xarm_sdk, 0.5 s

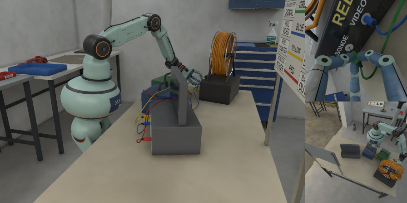R 510 426 54, 87 -21 -46, -44 10 -89, 9, tips 0 -12 144, 13 4 144, -12 3 144. Base. Camera 627 -1192 493, -26 90 -34, 96 27 0
arm.set_servo_cartesian([509.5, 425.7, 53.6, -117.2, -0.1, -103.4])
arm.set_gripper_position(55)
arm.move_thumb(0.0, -12.2, 143.6)
arm.move_index(12.5, 3.7, 143.9)
arm.move_middle(-12.2, 3.3, 143.6)
base.move(0.0, 0.0, 0.0)

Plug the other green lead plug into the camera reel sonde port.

arm.set_servo_cartesian([513.3, 431.5, 48.1, -115.1, 0.3, -103.1])
arm.set_gripper_position(0)
arm.move_thumb(0.0, -10.2, 143.2)
arm.move_index(-0.5, 0.7, 136.8)
arm.move_middle(0.9, 1.3, 136.8)
